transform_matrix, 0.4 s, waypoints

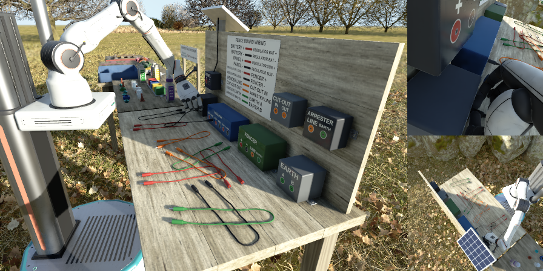R 596 366 29, 31 12 -94, 28 -96 -3, 0, tips 23 51 154, 27 79 157, 9 64 88, -14 61 79, -32 60 72. Base. Camera 522 -999 495, 7 91 -42, 100 -7 0
matrix: 0.906 0.283 0.315 0.596 0.257 -0.959 0.122 0.366 0.336 -0.029 -0.941 0.029; gripper: 0.000; thumb: 0.023 0.051 0.154; index: 0.027 0.079 0.157; middle: 0.009 0.064 0.088; ring: -0.014 0.061 0.079; little: -0.032 0.060 0.072
base: 0.000 0.000 0.000

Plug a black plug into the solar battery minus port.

matrix: 0.906 0.284 0.314 0.596 0.258 -0.959 0.121 0.365 0.335 -0.029 -0.942 0.029; gripper: 0.012; thumb: 0.023 0.043 0.155; index: 0.026 0.088 0.157; middle: 0.009 0.063 0.097; ring: -0.014 0.059 0.084; little: -0.031 0.056 0.076
